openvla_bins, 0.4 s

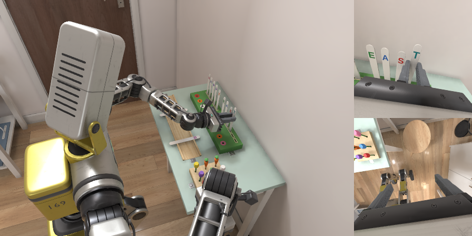R 86 283 680, -1 69 72, 37 67 -64, 110. L 242 -4 1144, 94 -9 34, 30 69 -66, 17. Base. Camera 947, 1 -69 -72

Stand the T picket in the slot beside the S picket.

128 128 128 128 128 128 255 128 131 131 128 127 129 0 128 128 128
